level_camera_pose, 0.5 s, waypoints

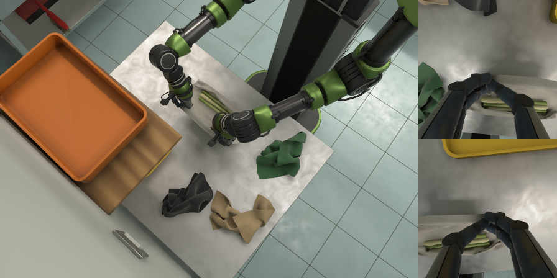R -105 1226 499, -7 100 -4, -75 -3 66, 0, tips 0 -6 145, 12 3 146, -12 4 147. L 42 1232 368, -3 100 -7, -75 3 66, 0, tips 0 8 145, 12 -1 146, -12 -1 147. Base. Camera 2141, 0 96 28, 100 0 0
R474807375493600496425497566000t500500500i500500500m500500500 L511808342497600493425503566000t500500500i500500500m500500500 B500500500

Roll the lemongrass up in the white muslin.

R469815369495600499425497566000t500525485i500481490m500480489 L506816336499600496425502566000t500474485i500520489m500521489
